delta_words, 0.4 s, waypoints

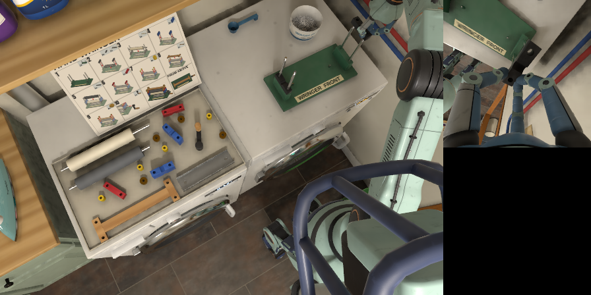R 465 904 657, -4 100 0, 86 3 51, 9, tips 0 -25 145, 2 5 143, -5 5 144. Base. Camera 1125, 0 96 29, 100 0 0

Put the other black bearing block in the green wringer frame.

R down 11 cw 1 open 6t500523487i478484480m525483478 B500500500
